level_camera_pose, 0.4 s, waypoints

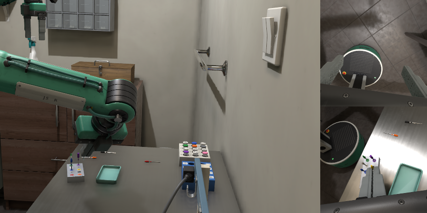R -166 324 849, -43 74 52, 85 15 50, 1. L -475 85 1427, 0 100 0, 68 0 -74, 110. Camera 392, 1 23 97, 100 -4 0
R459581462457574552585515550001 L381521607500600500568500426110

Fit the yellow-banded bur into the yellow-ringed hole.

R457584460459574554580500561001
